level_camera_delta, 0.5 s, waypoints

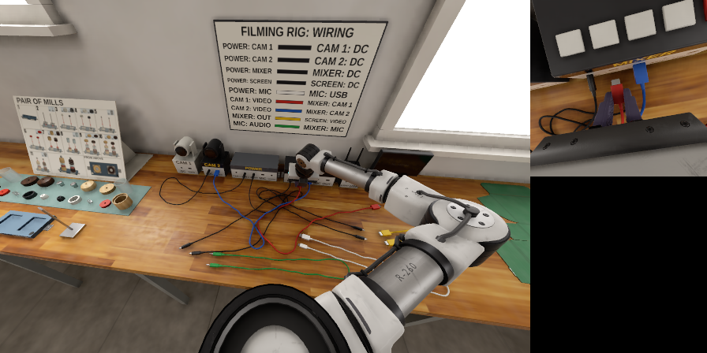R 152 562 527, 5 94 34, 99 -1 -11, 19. Base. Camera 1461, 0 70 72, 100 0 0

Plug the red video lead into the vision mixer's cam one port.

R503500523500500500481 B500500500
